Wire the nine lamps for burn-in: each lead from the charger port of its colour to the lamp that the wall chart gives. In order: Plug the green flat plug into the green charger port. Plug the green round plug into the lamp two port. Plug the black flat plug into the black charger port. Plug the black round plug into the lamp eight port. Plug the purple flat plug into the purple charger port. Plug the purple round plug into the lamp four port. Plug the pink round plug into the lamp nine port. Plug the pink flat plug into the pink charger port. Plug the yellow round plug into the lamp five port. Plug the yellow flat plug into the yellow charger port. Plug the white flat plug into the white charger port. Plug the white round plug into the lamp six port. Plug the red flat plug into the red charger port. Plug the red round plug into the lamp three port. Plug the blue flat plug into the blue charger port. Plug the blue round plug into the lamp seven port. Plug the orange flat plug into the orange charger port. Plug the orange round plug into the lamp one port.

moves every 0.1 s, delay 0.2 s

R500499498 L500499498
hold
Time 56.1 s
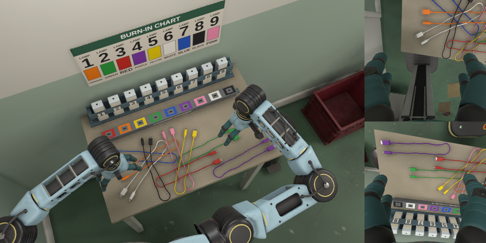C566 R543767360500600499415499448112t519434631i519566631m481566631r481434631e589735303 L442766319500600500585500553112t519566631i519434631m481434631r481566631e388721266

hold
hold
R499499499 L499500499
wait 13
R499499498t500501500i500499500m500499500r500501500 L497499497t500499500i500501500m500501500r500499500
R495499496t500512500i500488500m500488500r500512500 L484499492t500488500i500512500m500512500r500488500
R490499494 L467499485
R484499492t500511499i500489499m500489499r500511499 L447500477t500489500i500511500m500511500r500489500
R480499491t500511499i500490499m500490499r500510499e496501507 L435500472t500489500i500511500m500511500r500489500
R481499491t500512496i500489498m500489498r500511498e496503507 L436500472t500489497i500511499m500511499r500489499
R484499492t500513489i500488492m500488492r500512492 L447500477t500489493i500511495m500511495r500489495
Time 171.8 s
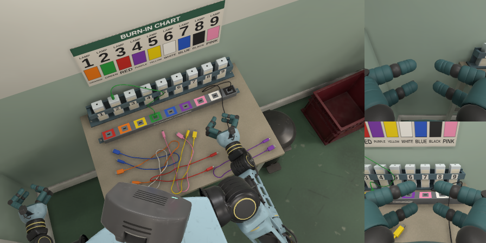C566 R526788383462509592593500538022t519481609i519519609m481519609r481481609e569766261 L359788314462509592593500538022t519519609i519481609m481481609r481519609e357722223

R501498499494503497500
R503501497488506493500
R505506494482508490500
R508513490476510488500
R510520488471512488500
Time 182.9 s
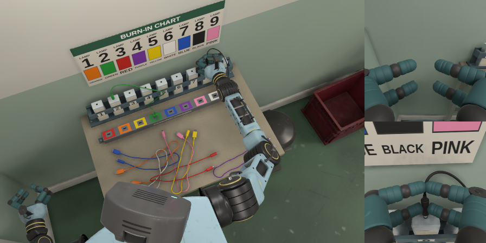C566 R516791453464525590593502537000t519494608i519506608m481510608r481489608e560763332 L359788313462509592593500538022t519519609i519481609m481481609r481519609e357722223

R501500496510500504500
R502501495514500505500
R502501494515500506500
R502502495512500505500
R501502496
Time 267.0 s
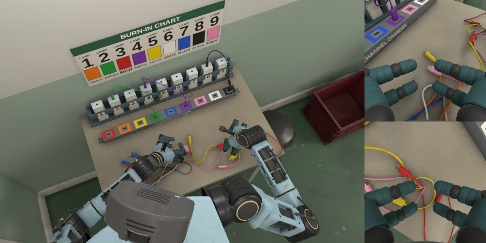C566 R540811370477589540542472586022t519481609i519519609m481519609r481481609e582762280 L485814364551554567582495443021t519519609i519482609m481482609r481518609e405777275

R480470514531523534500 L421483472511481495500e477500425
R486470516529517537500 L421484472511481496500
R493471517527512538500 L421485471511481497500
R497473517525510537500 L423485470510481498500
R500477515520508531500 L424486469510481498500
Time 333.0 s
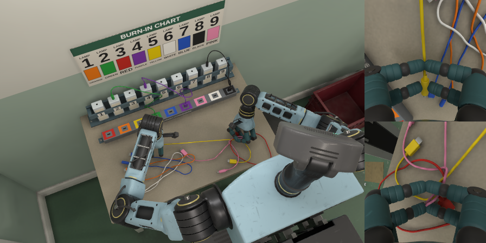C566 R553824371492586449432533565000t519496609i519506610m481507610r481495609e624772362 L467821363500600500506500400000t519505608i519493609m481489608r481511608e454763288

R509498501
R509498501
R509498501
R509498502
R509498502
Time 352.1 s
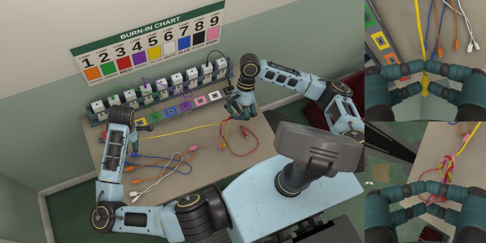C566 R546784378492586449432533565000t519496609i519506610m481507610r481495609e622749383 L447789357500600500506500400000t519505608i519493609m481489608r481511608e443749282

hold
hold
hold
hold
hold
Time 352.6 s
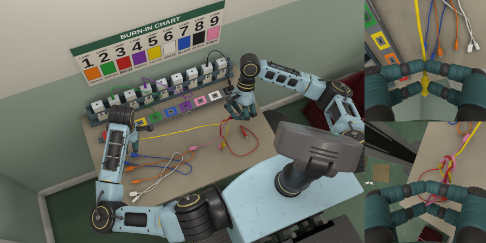C566 R546784378492586449432533565000t519496609i519506610m481507610r481495609e622749383 L447789357500600500506500400000t519505608i519493609m481489608r481511608e443749282

hold
hold
hold
hold
hold
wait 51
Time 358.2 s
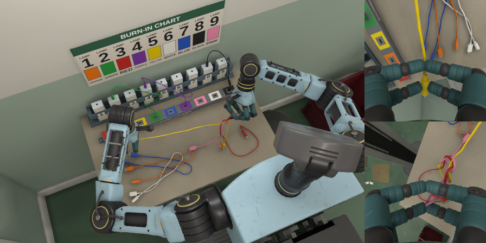C566 R546784378492586449432533565000t519496609i519506610m481507610r481495609e622749383 L447789357500600500506500400000t519505608i519493609m481489608r481511608e443749282

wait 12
R502502501 L503503501
R502504503 L505507503
R502507506 L508512505
R502508508 L510516507
R503510510 L513520508
R503512511 L514522509
R503514512 L516525510
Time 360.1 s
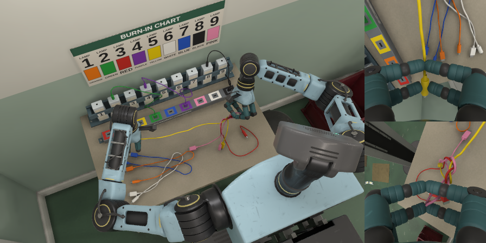C566 R546786380492586449432533565000t519496609i519506610m481507610r481495609e622750383 L449793359500600500506500400000t519505608i519493609m481489608r481511608e444751283

R503514512 L516527511
R503515513 L518529513
R504516514 L518530513
R504517515 L519531513
R504517515 L519531513
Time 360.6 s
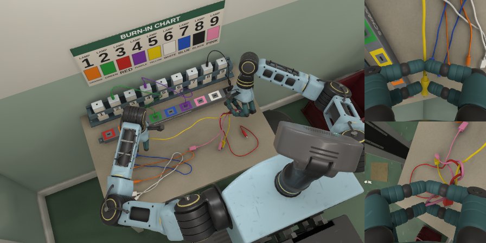C566 R547792385492585449432533565000t519496609i519506610m481507610r481495609e621750382 L455804363500600499506499400000t519505608i519493609m481489608r481511608e448756287

R503516515 L519531514
R503516515 L519531514
R503516515 L518530513
R503516514 L517529512
R503515513 L516527511
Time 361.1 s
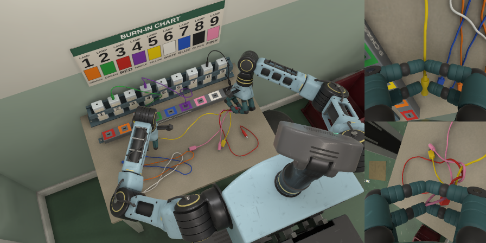C566 R548799392492585449432533565000t519496609i519506610m481507610r481495609e619751382 L462817370500600499506499400000t519505608i519493609m481489608r481511608e453761293

R503513512 L515525511
R503512511 L514523510
R502510509 L513520509
R502509508 L511517507
R502507506 L508513505
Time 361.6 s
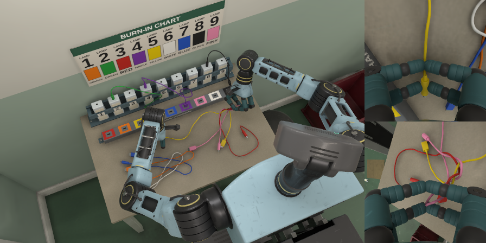C566 R549805397492585449432533565000t519496609i519506610m481507610r481495609e617751382 L468829374500600499506499400000t519505608i519493609m481489608r481511608e459765298

L506508502
hold
hold
hold
hold
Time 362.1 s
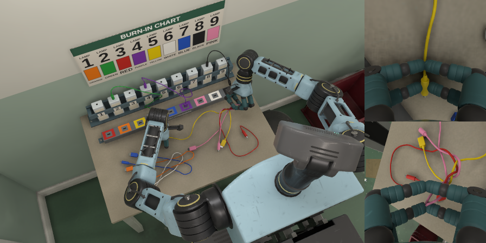C566 R549807400492586449432533565000t519496609i519506610m481507610r481495609e615752382 L471833376500600500506500400000t519505608i519493609m481489608r481511608e463767301

hold
hold
L499499499
hold
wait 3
Lt500497498i500506495m500506497r500494497
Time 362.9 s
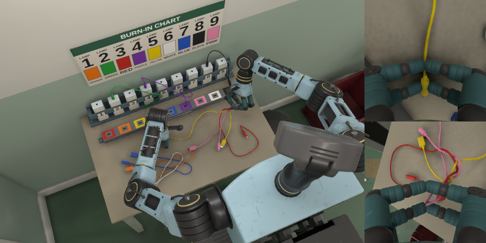C566 R549807400492586449432533565000t519496609i519506610m481507610r481495609e615752382 L471833376500600500506500400000t519505608i519493609m481489608r481511608e462767301

Lt500504500i500499498m500501499r500500499
L501499499t500511501i500491500m500495501r500506501
Lt500513501i500488500m500493501r500508501
Lt500510501i500489501m500492501r500508501
Li500494500m500495500r500504500
Li500498500m500498500
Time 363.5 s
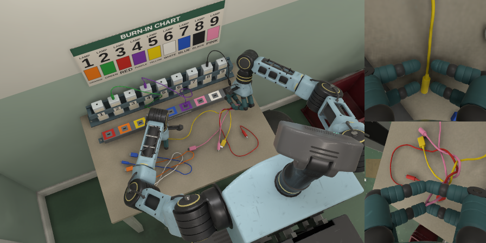C566 R549807400492586449432533565000t519496609i519506610m481507610r481495609e615752382 L471833376500600500506500400016t519516609i519484609m481484609r481516609e462767301

hold
hold
hold
L497498499
L492495499
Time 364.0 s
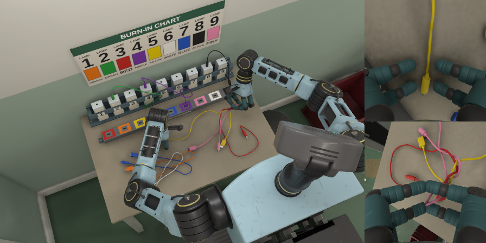C566 R549807400492586449432533565000t519496609i519506610m481507610r481495609e615752382 L471833376500600500506500400022t519519609i519481609m481480609r481519609e462767301

L485487499
L480477498
L481469498
L485464498
L491469498
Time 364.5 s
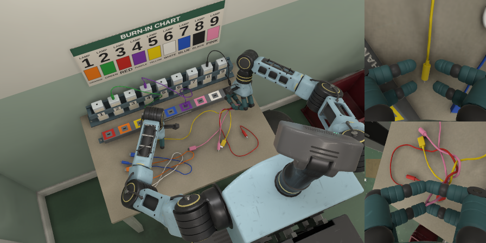C566 R549807400492586449432533565000t519496609i519506610m481507610r481495609e615752382 L466828376500600500506500400022t519520609i519481609m481480609r481519609e461765300

L496480499
hold
hold
hold
hold
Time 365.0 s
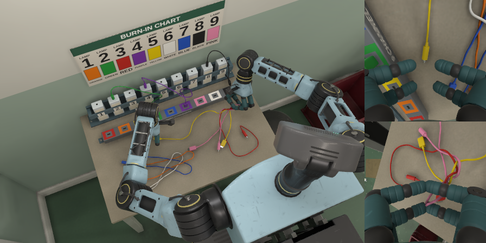C566 R549807400492586449432533565000t519496609i519506610m481507610r481495609e615752382 L463819376500600500506500400022t519520609i519481609m481480609r481519609e457762299

hold
hold
hold
hold
hold
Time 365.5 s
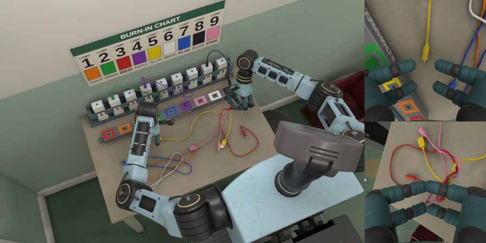C566 R549807400492586449432533565000t519496609i519506610m481507610r481495609e615752382 L463819376500600500506500400022t519520609i519481609m481480609r481519609e457762299

hold
hold
hold
hold
hold
hold
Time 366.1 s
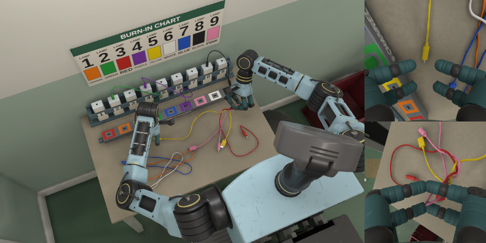C566 R549807400492586449432533565000t519496609i519506610m481507610r481495609e615752382 L463819376500600500506500400022t519520609i519481609m481480609r481519609e457762299

hold
hold
hold
hold
hold
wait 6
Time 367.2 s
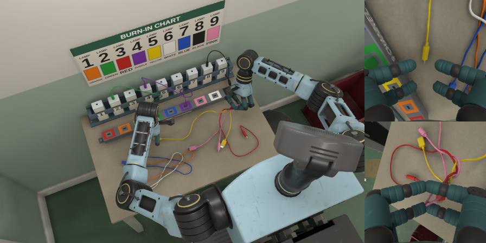C566 R549807400492586449432533565000t519496609i519506610m481507610r481495609e615752382 L463819376500600500506500400022t519520609i519481609m481480609r481519609e457762299

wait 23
L504493498501498496500
L511486496502495492500
L528482492504490486500
L547482488506487481500
L564485485508484478500
L575489483508483477500
